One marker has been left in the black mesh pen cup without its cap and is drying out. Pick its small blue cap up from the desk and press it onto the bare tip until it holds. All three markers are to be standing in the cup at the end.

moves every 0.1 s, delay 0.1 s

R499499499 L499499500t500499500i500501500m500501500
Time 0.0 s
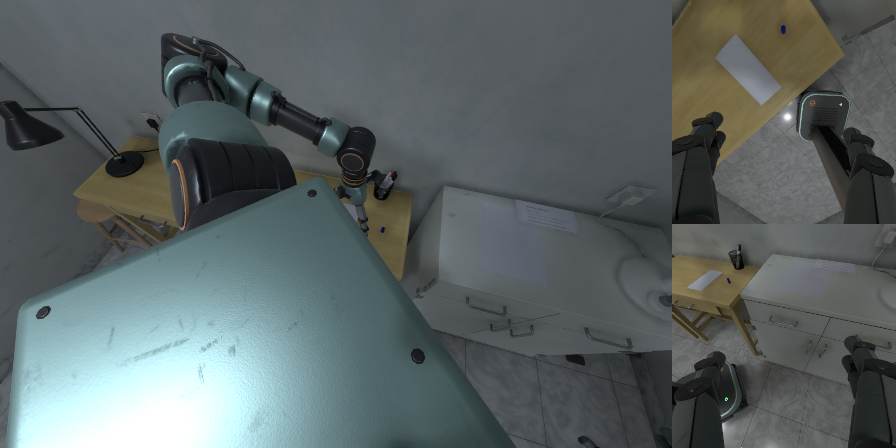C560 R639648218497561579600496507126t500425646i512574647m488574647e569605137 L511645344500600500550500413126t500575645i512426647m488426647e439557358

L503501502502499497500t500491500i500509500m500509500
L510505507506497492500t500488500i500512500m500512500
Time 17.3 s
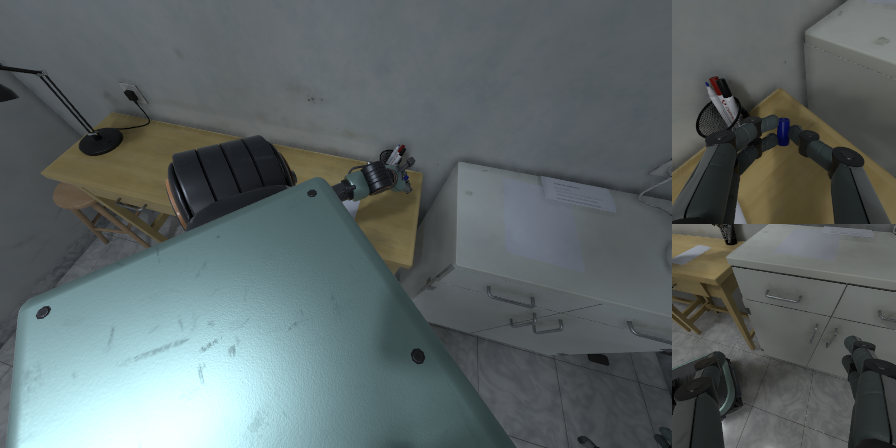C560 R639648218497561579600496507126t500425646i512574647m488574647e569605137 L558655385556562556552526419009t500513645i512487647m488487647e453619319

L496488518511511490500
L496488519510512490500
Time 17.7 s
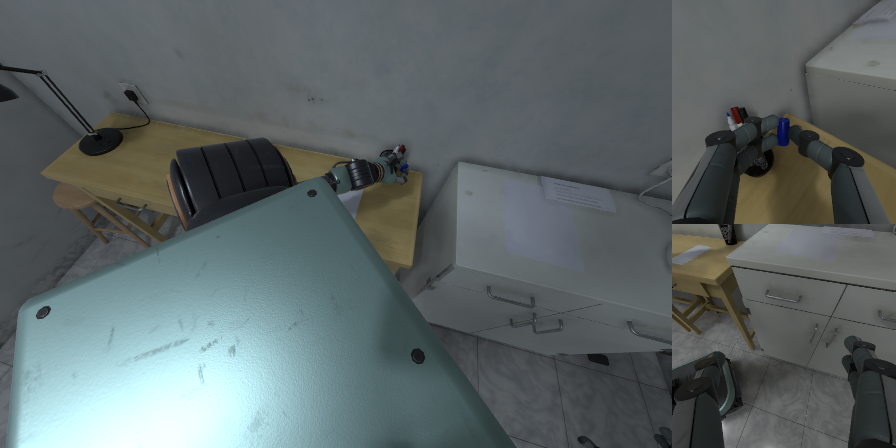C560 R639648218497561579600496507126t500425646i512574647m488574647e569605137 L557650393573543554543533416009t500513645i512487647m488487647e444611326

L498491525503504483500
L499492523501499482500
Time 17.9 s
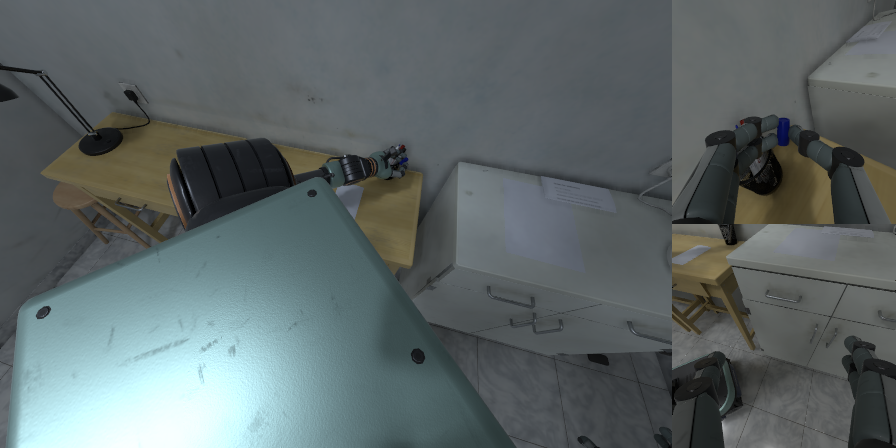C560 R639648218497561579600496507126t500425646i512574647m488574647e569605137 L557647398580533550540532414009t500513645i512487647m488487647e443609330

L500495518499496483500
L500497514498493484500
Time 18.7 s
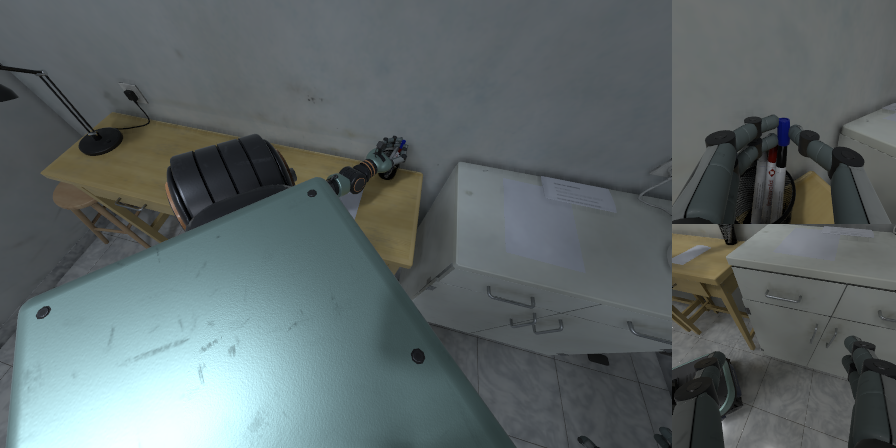C560 R639648218497561579600496507126t500425646i512574647m488574647e569605137 L557644413573499568568503427009t500513645i512487647m488487647e457618324

L501500511494484492500
L502500511493484494500
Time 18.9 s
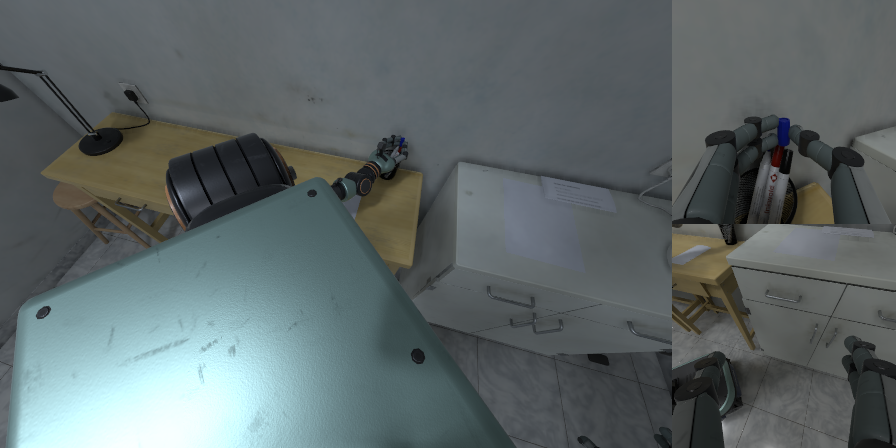C560 R639648218497561579600496507126t500425646i512574647m488574647e569605137 L557644416565495576576495435009t500513645i512487647m488487647e462620322

L501500509493486496500
L501500508493489498500
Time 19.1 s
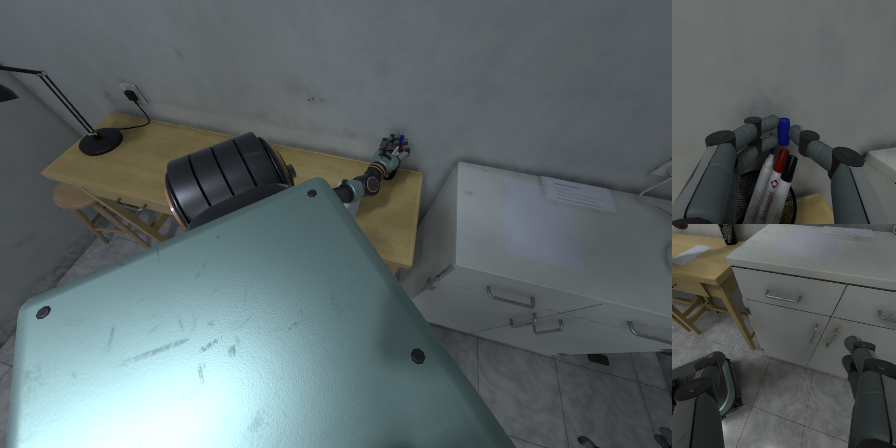C560 R639648218497561579600496507126t500425646i512574647m488574647e569605137 L557645418555496584583488445009t500513645i512487647m488487647e467621321

L500500506495492499500
L500499504496494500500
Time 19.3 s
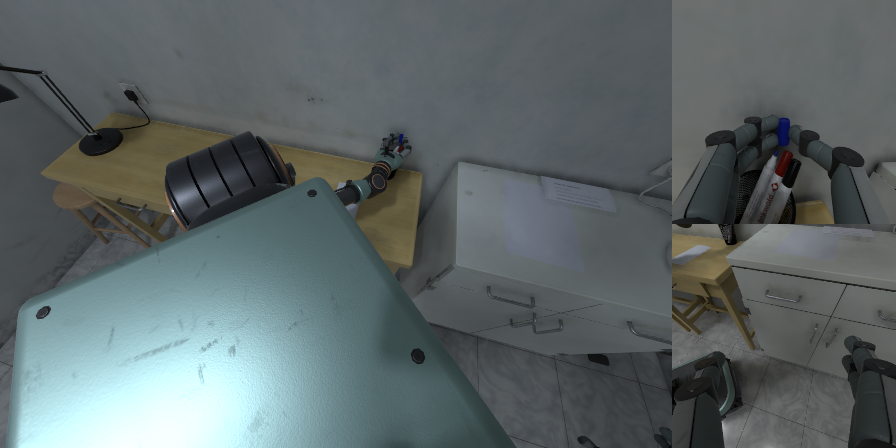C560 R639648218497561579600496507126t500425646i512574647m488574647e569605137 L557645420549499587586485452009t500513645i512487647m488487647e470622321

hold
hold
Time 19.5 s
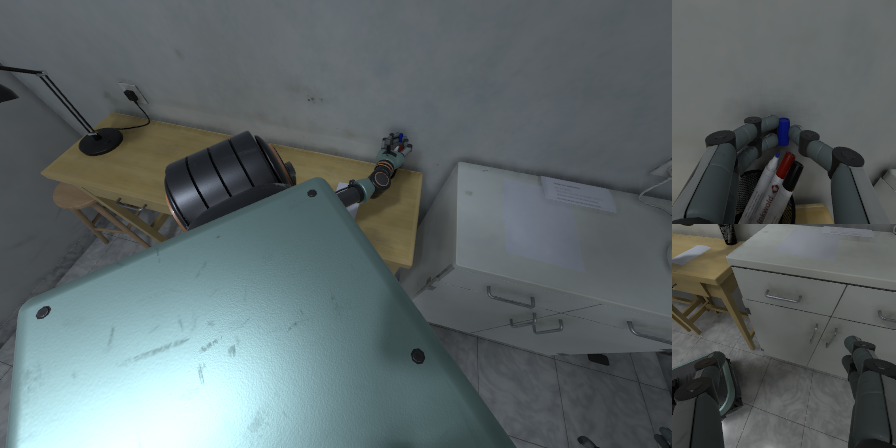C560 R639648218497561579600496507126t500425646i512574647m488574647e569605137 L557645421543503590589483458009t500513645i512487647m488487647e472622320

hold
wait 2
L499505503498498498500
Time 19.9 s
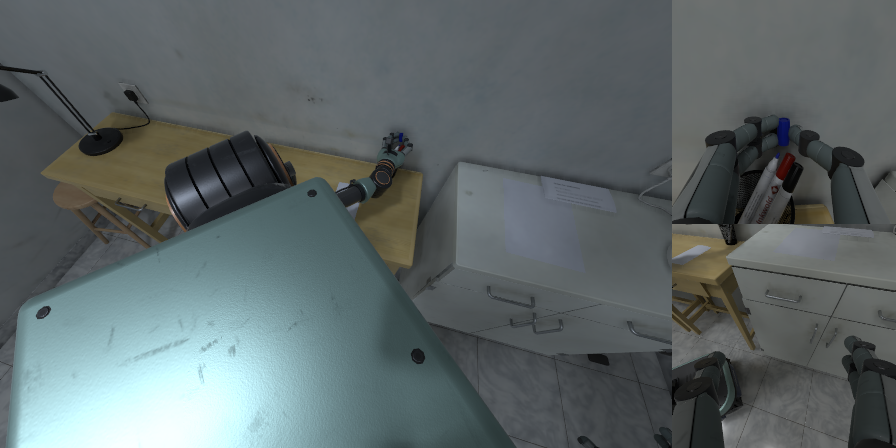C560 R639648218497561579600496507126t500425646i512574647m488574647e569605137 L558645421543503590589483458009t500513645i512487647m488487647e473622320

L499510505496496497500
L499510503
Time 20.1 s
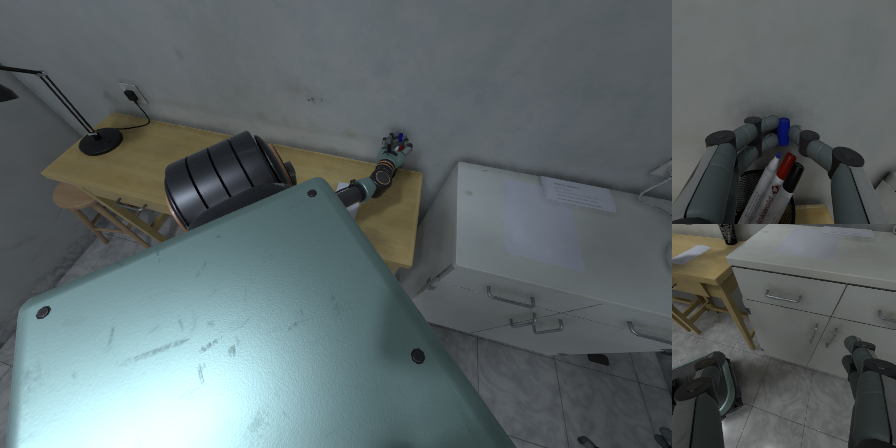C560 R639648218497561579600496507126t500425646i512574647m488574647e569605137 L557645422542503591589482459009t500513645i512487647m488487647e474622321

L499509501499499499500
L499507500
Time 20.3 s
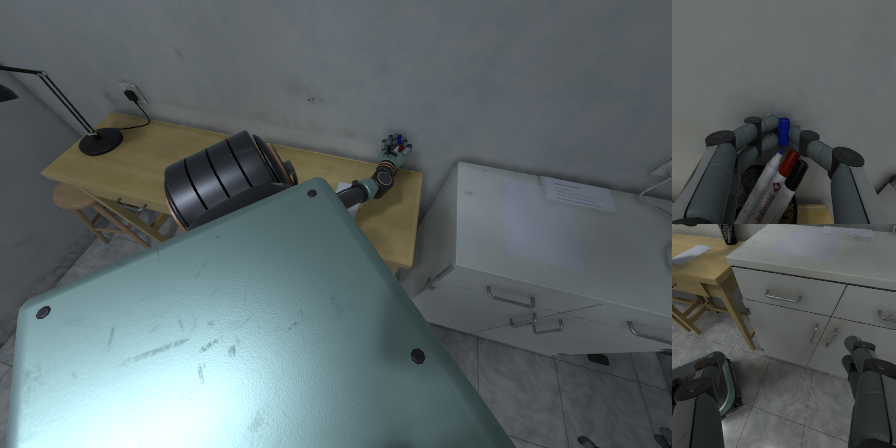C560 R639648218497561579600496507126t500425646i512574647m488574647e569605137 L557649423540505592590479462009t500513645i512487647m488487647e476622321

L498504500
L496501499
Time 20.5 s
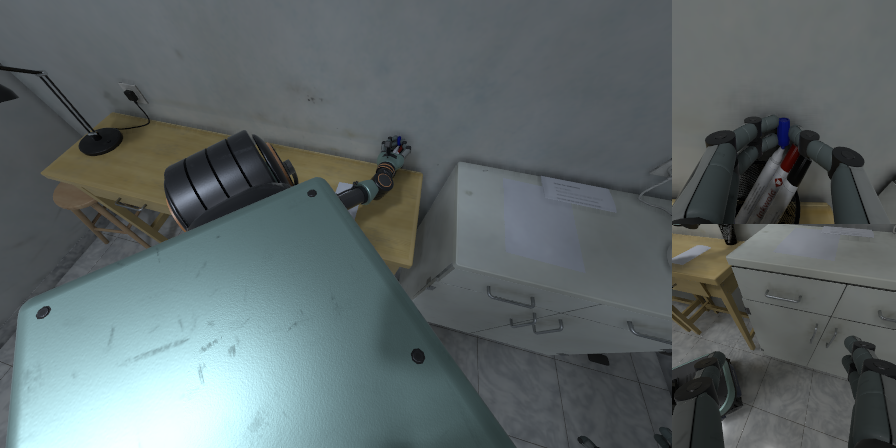C560 R639648218497561579600496507126t500425646i512574647m488574647e569605137 L557650423539505592590478463009t500513645i512487647m488487647e477622320

L494499499
L492499498501500501500
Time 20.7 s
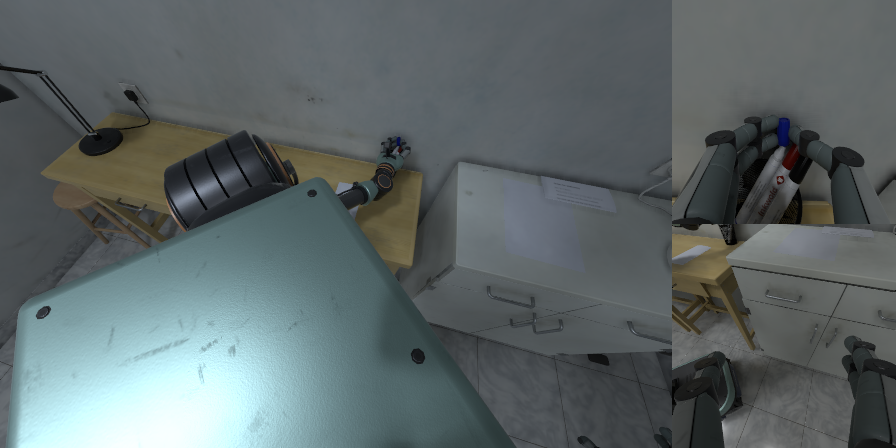C560 R639648218497561579600496507126t500425646i512574647m488574647e569605137 L557651423539505592590478463009t500513645i512487647m488487647e476622320

L491499498502500502500
L492501498505500505500
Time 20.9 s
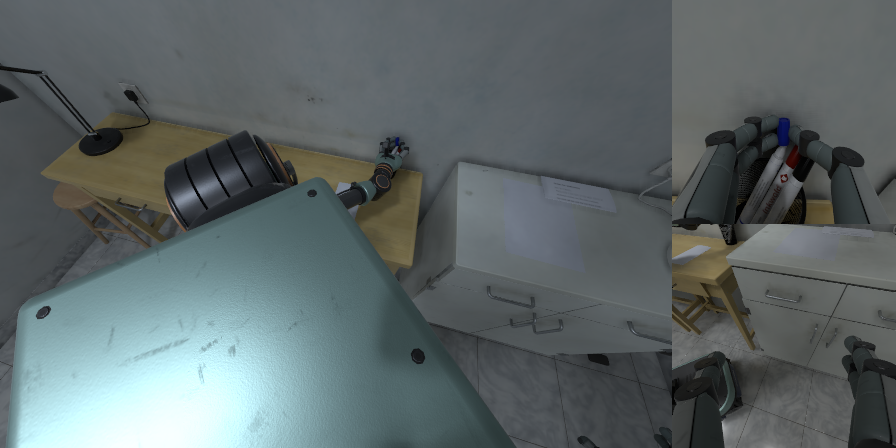C560 R639648218497561579600496507126t500425646i512574647m488574647e569605137 L555651423539505592590479462009t500513645i512487647m488487647e475622320

L493502497509499508500
L495504496511499509500
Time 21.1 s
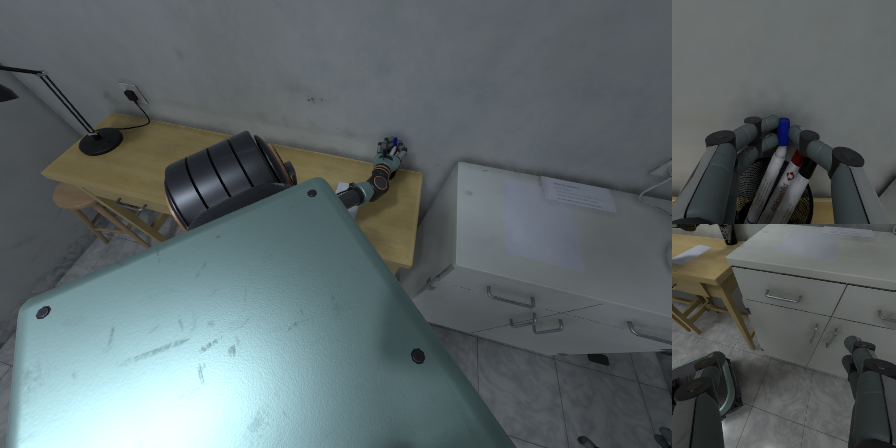C560 R639648218497561579600496507126t500425646i512574647m488574647e569605137 L554651422539504592591482462009t500513645i512487647m488487647e474622320

L497503496510499508500
L497502497506499504500
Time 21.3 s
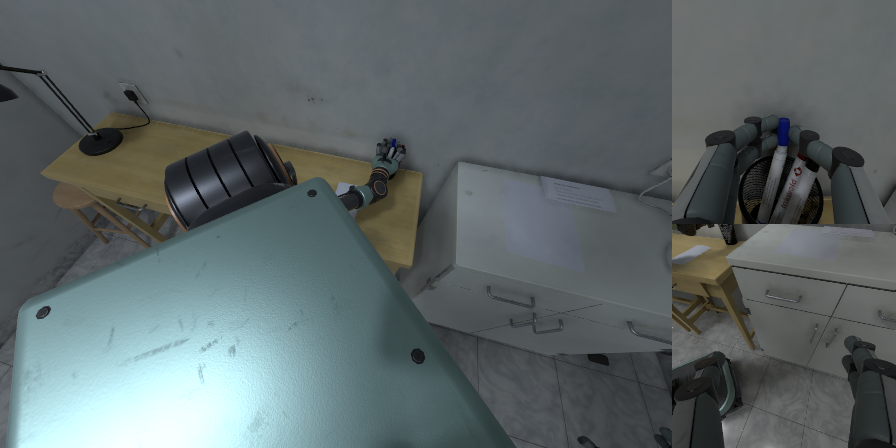C560 R639648218497561579600496507126t500425646i512574647m488574647e569605137 L553652421538499592592493462009t500513645i512487647m488487647e475622319

L497501498
L496501498500500500500
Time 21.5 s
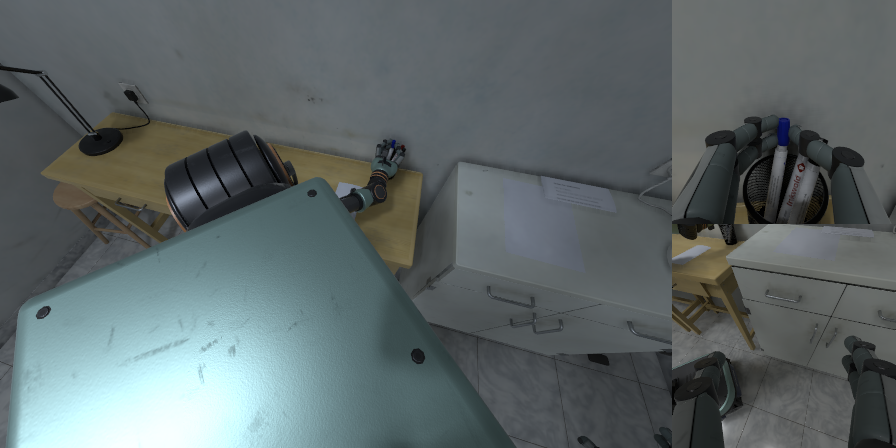C560 R639648218497561579600496507126t500425646i512574647m488574647e569605137 L552653421538496592592498462009t500513645i512487647m488487647e476623318

L495500497499500501500
L493500495498500502500
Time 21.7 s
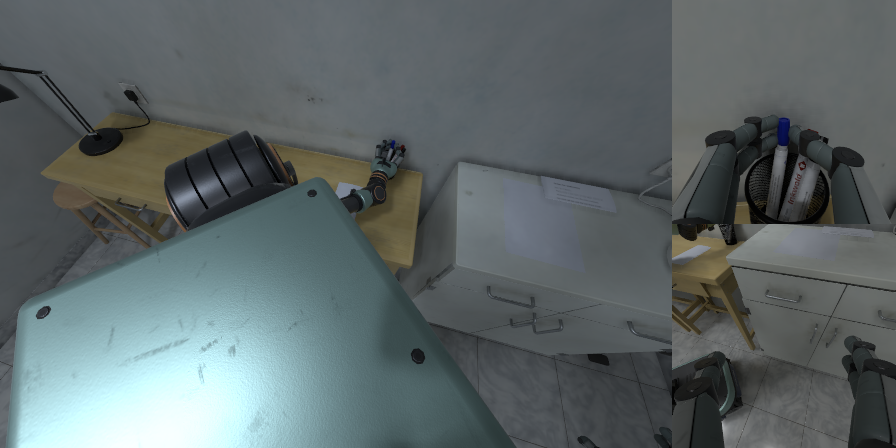C560 R639648218497561579600496507126t500425646i512574647m488574647e569605137 L552653421538495592593499462009t500513645i512487647m488487647e475623318

L491499494498500502500
L491499494499500502500
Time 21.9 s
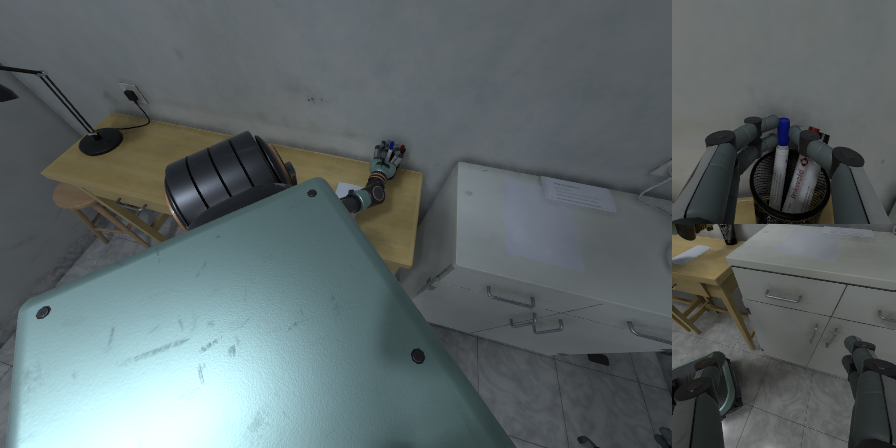C560 R639648218497561579600496507126t500425646i512574647m488574647e569605137 L550653419538497593593500462009t500513645i512487647m488487647e473623318

L492499495499500502500
L494500497
